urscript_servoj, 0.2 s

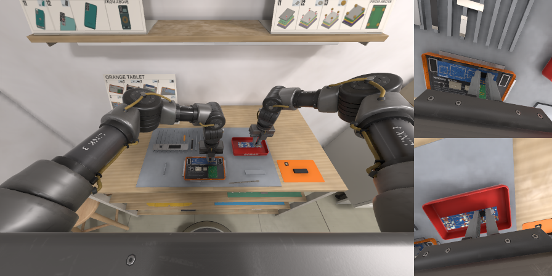R joints 90 27 -121 79 -60 6 -36, 577 -272 53, -1 0 -100, 1 -100 0, 13. L joints 81 -7 -109 73 -72 0 -9, 486 -17 33, -5 2 -100, 1 -100 -2, 13. Torso joints 780. Base. Head 0 52. Camera 125 0 669, 61 0 -79, 0 -100 0
servoj([1.5757, 0.4637, -2.1057, 1.3869, -1.0512, 0.1010, -0.6295]) # right
rq_move(225) # right
servoj([1.4209, -0.1162, -1.9085, 1.2709, -1.2515, -0.0066, -0.1553]) # left
rq_move(225) # left
set_torso([0.780])
set_base([0.000, 0.000, 0.0000])
set_head([-0.0001, 0.9085])

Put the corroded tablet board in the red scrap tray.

servoj([1.5476, 0.4449, -2.1412, 1.3549, -1.0011, 0.0982, -0.6333]) # right
rq_move(234) # right
servoj([1.4108, -0.1246, -1.9164, 1.2368, -1.2523, 0.0131, -0.1735]) # left
rq_move(235) # left
